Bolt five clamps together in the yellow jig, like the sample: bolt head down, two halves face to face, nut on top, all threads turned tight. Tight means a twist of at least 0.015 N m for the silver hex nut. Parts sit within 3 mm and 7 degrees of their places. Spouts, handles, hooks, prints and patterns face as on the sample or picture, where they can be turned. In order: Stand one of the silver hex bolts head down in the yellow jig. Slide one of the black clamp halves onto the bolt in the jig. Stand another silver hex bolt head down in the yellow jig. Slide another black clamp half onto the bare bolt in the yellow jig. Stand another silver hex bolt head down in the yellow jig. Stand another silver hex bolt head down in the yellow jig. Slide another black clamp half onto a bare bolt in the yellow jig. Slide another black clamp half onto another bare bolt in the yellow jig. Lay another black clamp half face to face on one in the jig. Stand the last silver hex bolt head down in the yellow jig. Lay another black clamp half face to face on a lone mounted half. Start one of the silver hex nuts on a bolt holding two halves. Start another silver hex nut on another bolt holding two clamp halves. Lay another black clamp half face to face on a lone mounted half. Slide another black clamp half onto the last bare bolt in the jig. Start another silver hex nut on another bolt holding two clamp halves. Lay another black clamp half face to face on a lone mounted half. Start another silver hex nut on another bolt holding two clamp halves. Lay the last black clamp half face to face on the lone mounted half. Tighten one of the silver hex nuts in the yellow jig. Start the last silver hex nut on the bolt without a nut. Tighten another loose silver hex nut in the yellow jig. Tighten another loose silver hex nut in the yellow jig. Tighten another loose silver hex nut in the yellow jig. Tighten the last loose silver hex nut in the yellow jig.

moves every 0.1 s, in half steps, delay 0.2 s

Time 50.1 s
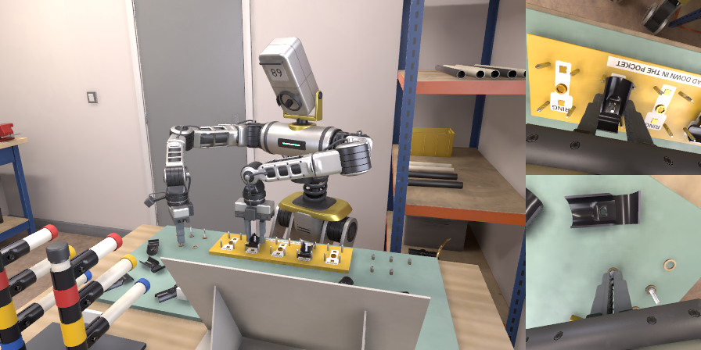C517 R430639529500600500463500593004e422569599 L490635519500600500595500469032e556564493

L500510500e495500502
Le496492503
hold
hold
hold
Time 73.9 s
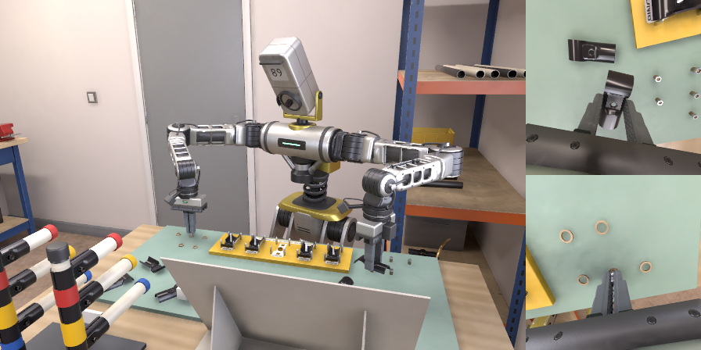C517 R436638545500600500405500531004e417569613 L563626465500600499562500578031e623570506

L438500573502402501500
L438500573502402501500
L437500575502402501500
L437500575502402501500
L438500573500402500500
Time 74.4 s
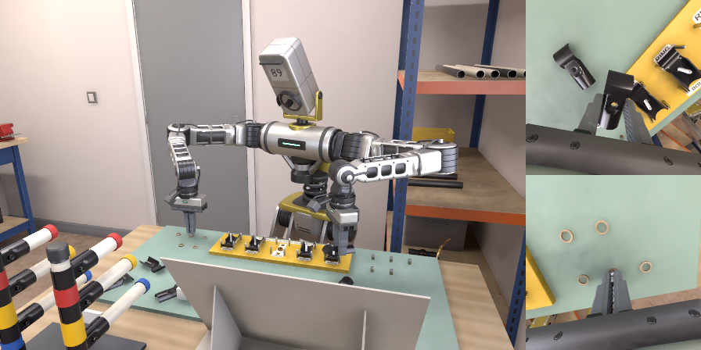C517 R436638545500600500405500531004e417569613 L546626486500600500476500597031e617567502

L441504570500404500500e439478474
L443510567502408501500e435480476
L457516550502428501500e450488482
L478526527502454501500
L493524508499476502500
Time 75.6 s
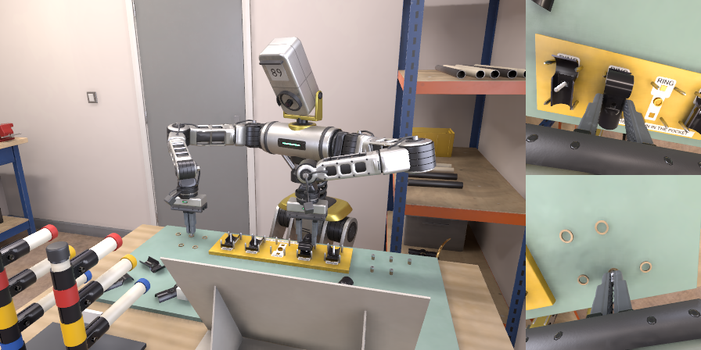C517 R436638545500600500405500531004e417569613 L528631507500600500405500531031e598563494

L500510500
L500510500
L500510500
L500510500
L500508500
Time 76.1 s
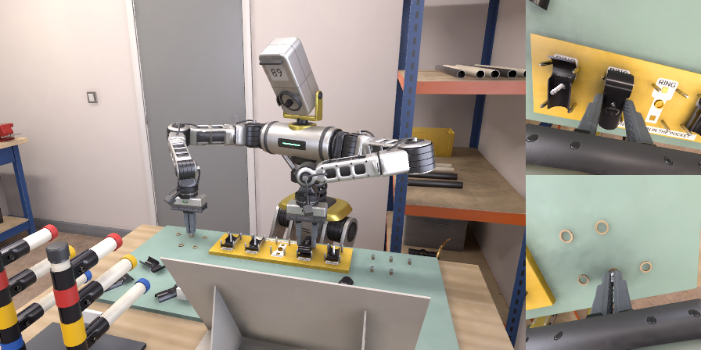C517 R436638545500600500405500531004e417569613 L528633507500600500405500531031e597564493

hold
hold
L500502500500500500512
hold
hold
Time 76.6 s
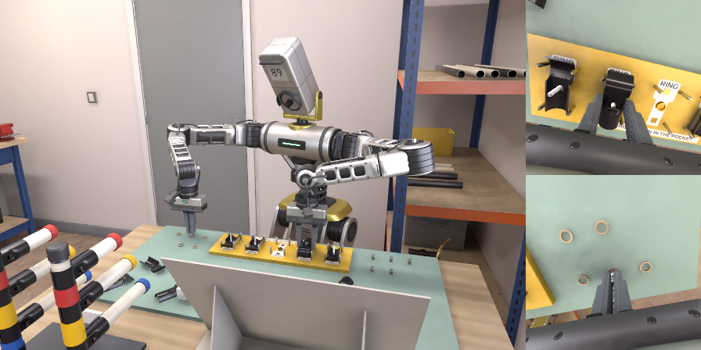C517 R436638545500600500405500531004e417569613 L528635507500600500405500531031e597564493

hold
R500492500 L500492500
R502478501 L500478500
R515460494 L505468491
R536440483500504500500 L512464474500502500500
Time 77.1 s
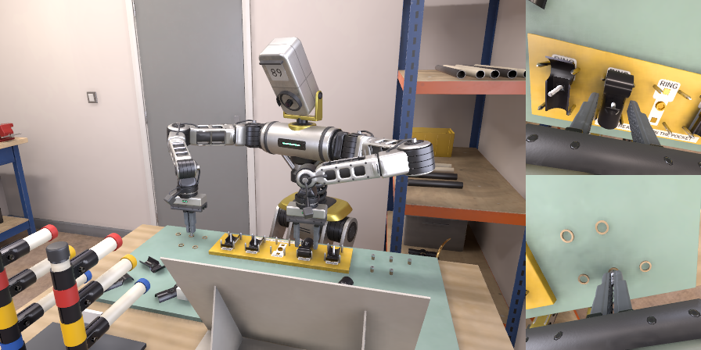C517 R436637545500600500405500531004e417569613 L528634507500600500405500531043e597564493

R564438471500510500500 L518470459500504500504
R588454459500514500500 L523482449500506500500
R603474453500518500500e535478423 L524494443500510500500
R607486449500522500500e544478419 L524500443500512500500
R609494450500526500500 L524500443500514500500
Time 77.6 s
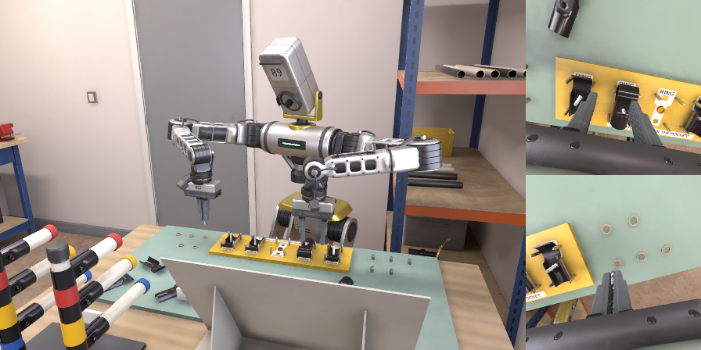C517 R451624538500600500408500538004e420563605 L532626497500600500406500535047e603563495

R609500450500532500500 L524500443500518500500
R609500450498532499500 L523500444500520500500
R609500450498530499500 L524500443500518500500e509498505
R609502450498526499500 L524500443498516499500
R609504450498522499500 L524500443498514499500
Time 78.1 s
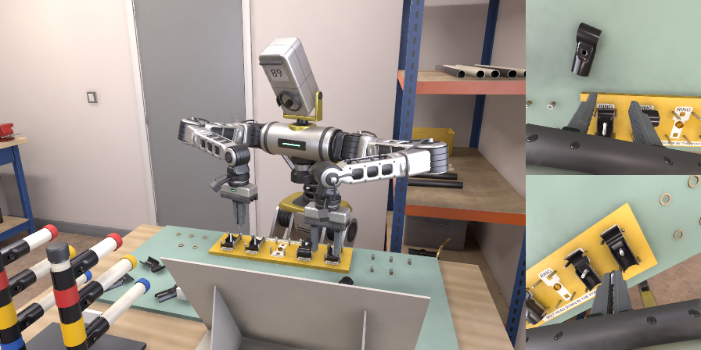C517 R481623525499600500421499561004e435560583 L539627482500600501413499549047e609565497

R600516454498516499500 L523506444500512500500
R582534463500512500500 L522514446500508500500
R555544475 L518522458498506499500
R525542488498502499500 L511528476
R505528498 L503524490
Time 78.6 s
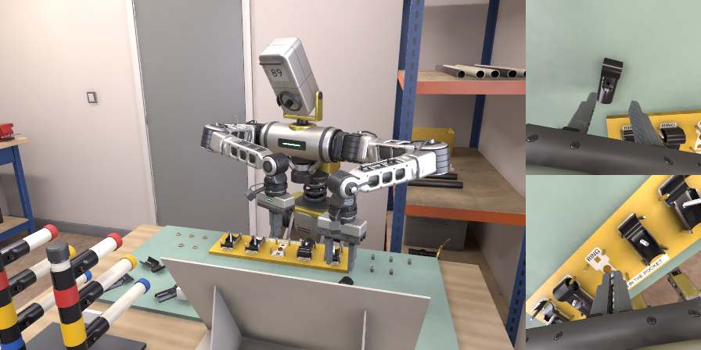C517 R507628513499600501432499574004e457563566 L545629466500600500419500558047e610566498

R498512499 L499512497500500500500
R498502499
hold
hold
R499504502500502500500 L500510500
R499508502 L500520500500498500500
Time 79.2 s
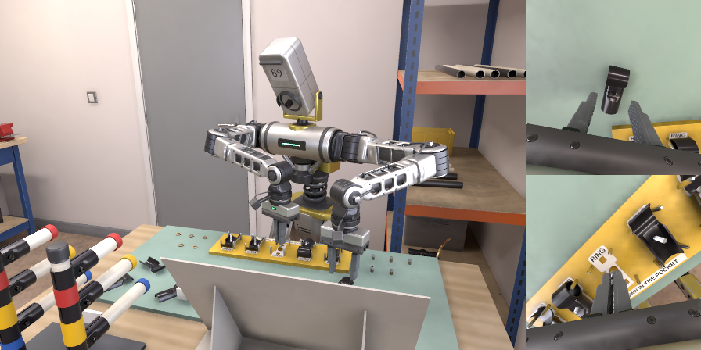C517 R509633512500600500433500574004e460566564 L546633464500600500419500559047e609567497

R500510500 L500528500
R500508500 L498530499
R500508500 L500528500
L499522502
R500504500 L500516500
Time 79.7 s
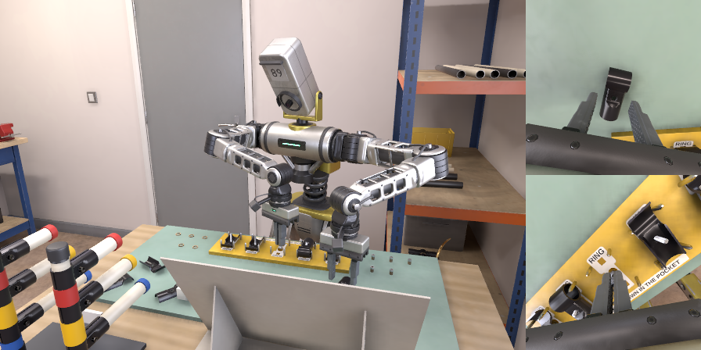C517 R509635512500600500433500574004e460567564 L546638464500600500419500558047e608569497

L498510499
L500504500
hold
L500500500500500500460
L500500500500500500460
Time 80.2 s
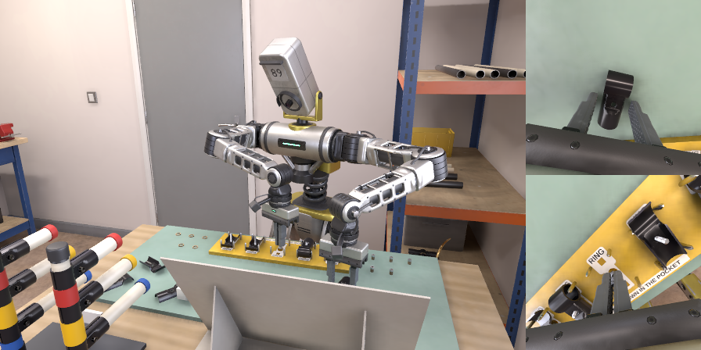C517 R509635512500600500433500574004e460567564 L546642464500600500419500558047e608570497

L500500500500500500468
hold
hold
hold
R500500500
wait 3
R500500500500500500516
hold
hold
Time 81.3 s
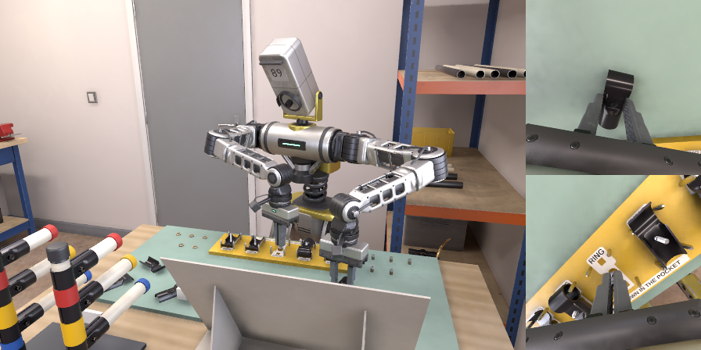C517 R509635512500600500433500574004e460567564 L546642464500600500419500558031e608570497

hold
R500496500 L500494500
R500484500 L500482500
R499470502 L501464507500498500500
R496458503 L501442523500496500500
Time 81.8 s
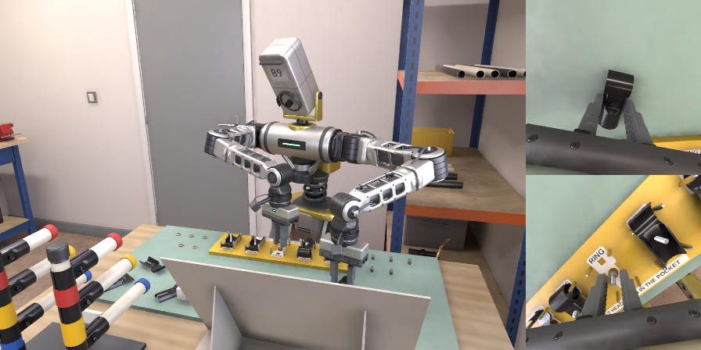C517 R509634512500600500433500574020e460567564 L546641464500600500419500558031e608570497

R490454506500500500530 L502434547500490500500
R483456514 L503448574500482500500
R475462521 L502468592500476500500
R468470526 L503484599502472501500
R464478528 L503494599502472501500
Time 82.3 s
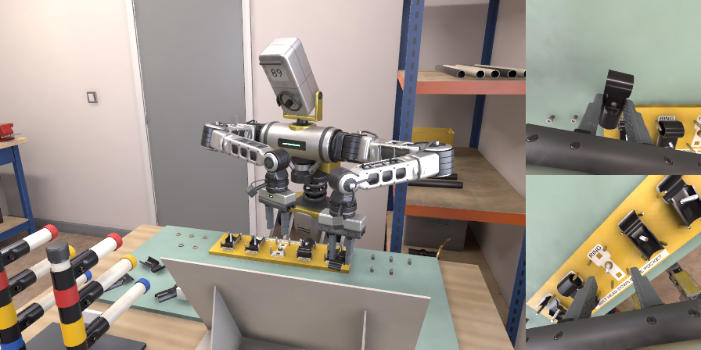C517 R506623514500600500433500574050e457562566 L546627477500600499413500550031e614568500

R461484529 L504506593503478499500
R463490530 L504518573501484498500
R468496526 L501526539
R477500517 L500526513502498501500
R489502508
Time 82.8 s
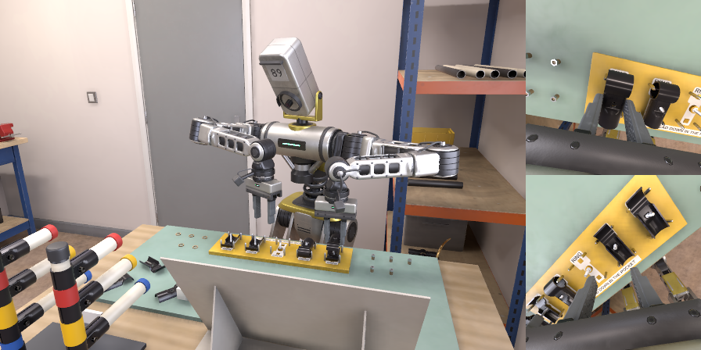C517 R496618522500600500433500574050e447558573 L547628500500600499405501531031e619569503

L500504500
R500500500
hold
L500500500e502492501
L500502500
L500504500
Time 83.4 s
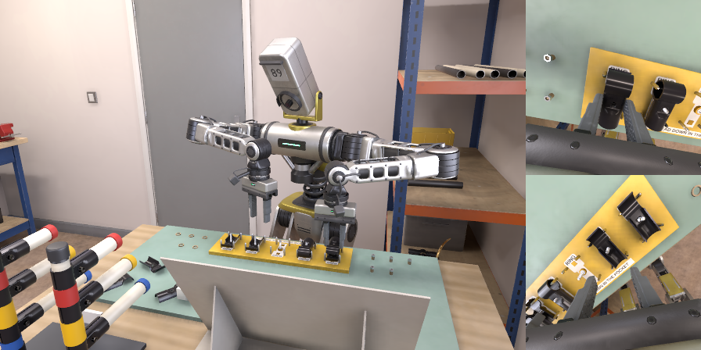C517 R494618523500600500433500574050e444558575 L547631501500600500405500531031e619570503

L500508500
L500508500
L500510500
L500510500
L500510500
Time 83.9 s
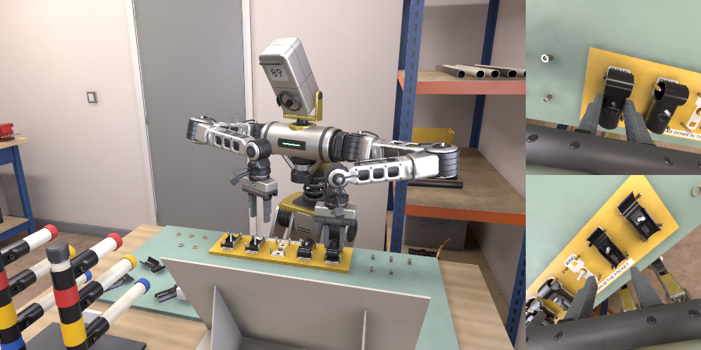C517 R494618523500600500433500574050e444558575 L547633501500600500405500531031e619569503

L500508500
hold
L500502500
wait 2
L500502500500500500512
hold
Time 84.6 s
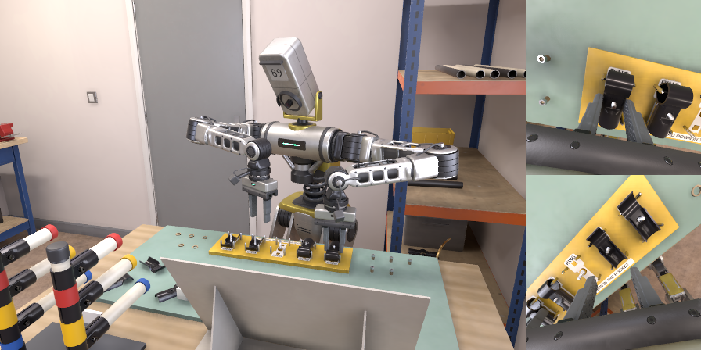C517 R494618524500600500433500574050e444558575 L547635501500600500405500531031e619570503

hold
hold
L500494500
L500482500
L507468495500494500500
L526462485500484500500
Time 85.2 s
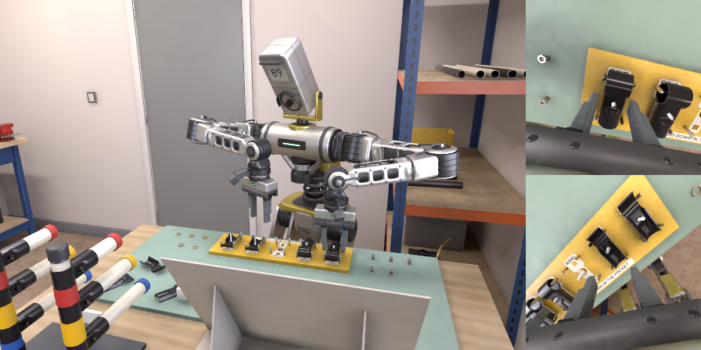C517 R494618523500600500433500574050e444558575 L547634501500600500405500531043e619570503

L551468469500468500478
L577482455500444500500
L593494446500424500500
L598500442500410500500
L594508444501410498500
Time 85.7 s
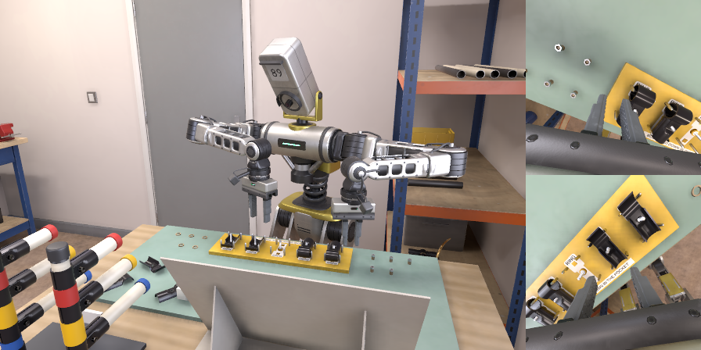C517 R494618523500600500433500574050e444558575 L560626493500600500400500499021e628572510

L584524450499424497500
L566536463498444499500e520518534
L536538481500466500500e509514516
L511528492500486500500
L501514498498496499500
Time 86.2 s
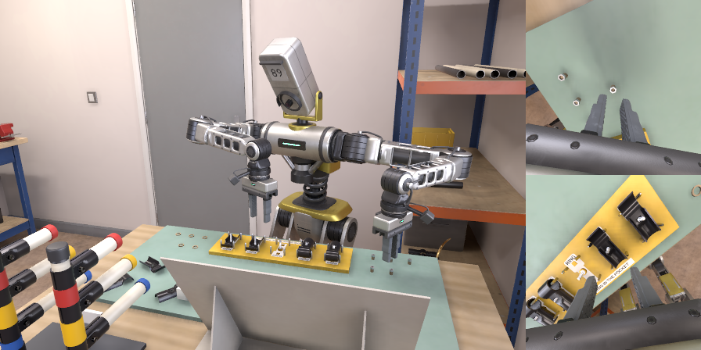C517 R494618523500600500433500574050e444558575 L582632480499600500423500436021e639578524

hold
L500500500
hold
L500502500
L500506500
L500512500
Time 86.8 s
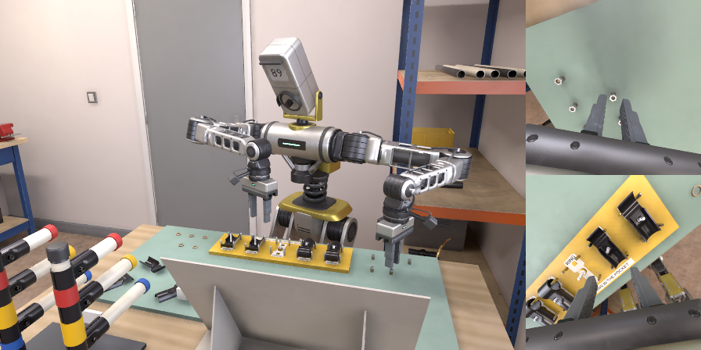C517 R494618523500600500433500574050e444558575 L582635480500600500426500433021e639578524

L500514500
L500514500
L500512500
L500510500
L500508500
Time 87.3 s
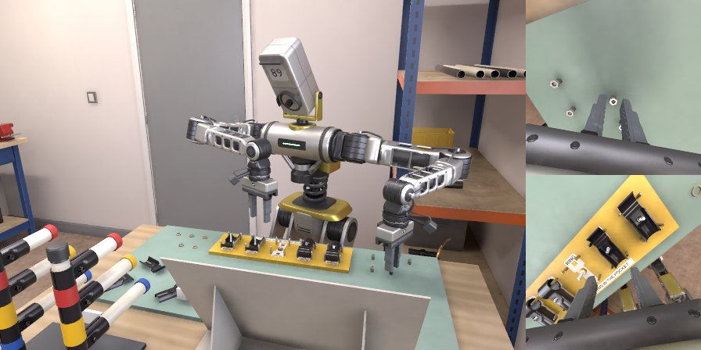C517 R494618523500600500433500574050e444558575 L582638480500600500426500433021e639578524

hold
hold
L500500500500500500478
hold
hold
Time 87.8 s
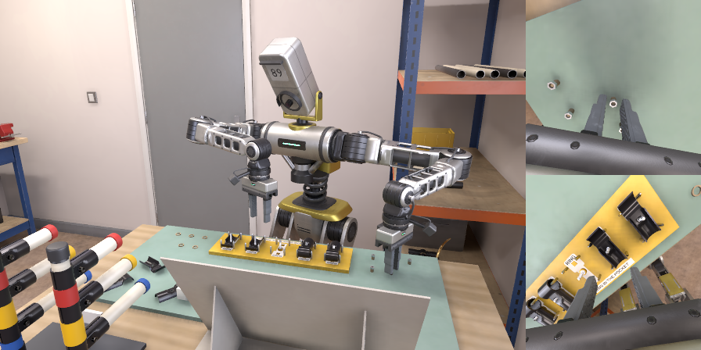C517 R494618523500600500433500574050e444558575 L582639480500600500426500433020e639578524

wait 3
L500486500
L496470503
L477452513500494500500
L454442525500484500500
L433452536501472498500
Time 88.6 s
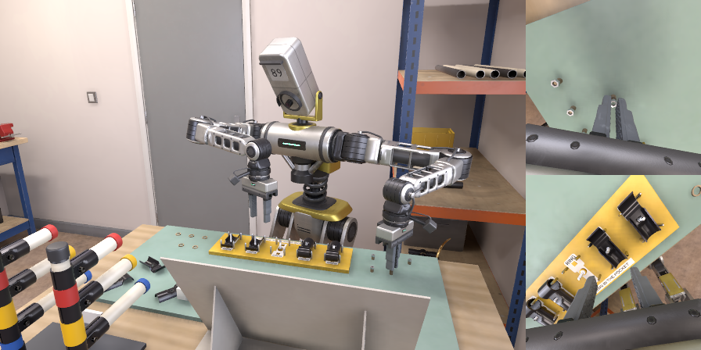C517 R494618523500600500433500574050e444558575 L582636480500600499426499433009e639578524

L418470546503462499500
L411486552502456501500
L408496552499452502500
L412500548499458502500
L424504543502468501500e440472451
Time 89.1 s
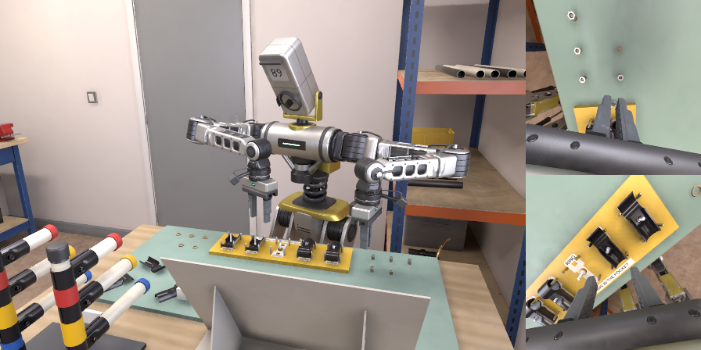C517 R494618523500600500433500574050e444558575 L564626490500600500447500415009e632573514

L450512530502480501500
L474518513
L493514505
hold
hold
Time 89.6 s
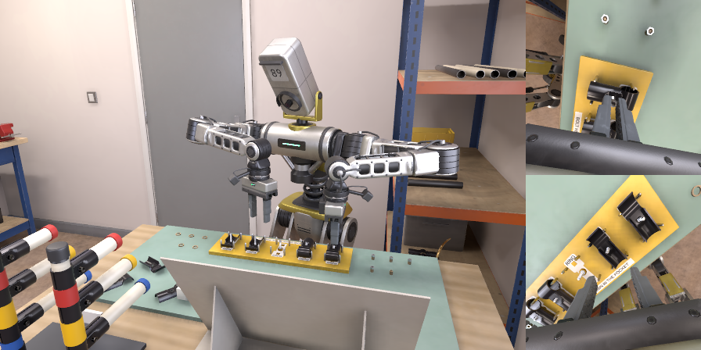C517 R494618524500600500433500574050e444558575 L547628500500600500470500405009e619568503

L500504500
L500508500
L502510501
L500508500
L500506500
